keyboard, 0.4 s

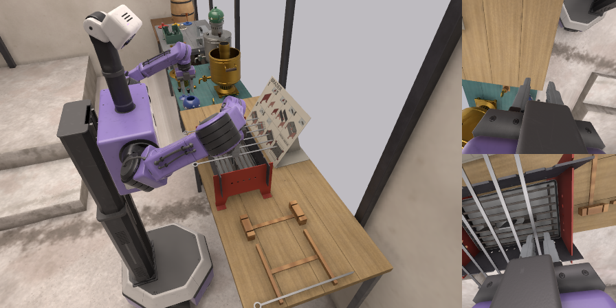R -7 770 858, 0 100 0, 28 0 -96, 21. L -251 759 1350, 0 100 0, -96 0 -28, 35. Base. Camera 991, -2 67 74, 100 3 0

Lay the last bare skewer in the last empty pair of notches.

R> d38 r3 s80
